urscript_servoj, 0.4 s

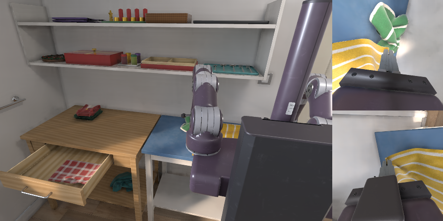R joints 9 49 33 74 -15 -26 92, 645 -259 935, 75 -1 -66, -66 -8 -75, 2. L joints 7 56 19 88 -11 -31 -90, 631 237 927, 74 -1 -67, 67 -8 74, 2. Torso joints 806. Base. Camera -534 199 1537, 88 20 -42, 23 -97 1
servoj([0.1612, 0.8563, 0.5824, 1.2949, -0.2555, -0.4475, 1.6127]) # right
rq_move(250) # right
servoj([0.1242, 0.9715, 0.3360, 1.5353, -0.1992, -0.5419, -1.5634]) # left
rq_move(250) # left
set_torso([0.806])
set_base([0.000, 0.000, 0.0000])

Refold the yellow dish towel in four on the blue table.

servoj([0.2333, 0.8099, 0.6671, 1.4030, -0.4029, -0.6285, 1.6085]) # right
rq_move(254) # right
servoj([0.1894, 0.9163, 0.4412, 1.6723, -0.3383, -0.7525, -1.5733]) # left
rq_move(255) # left
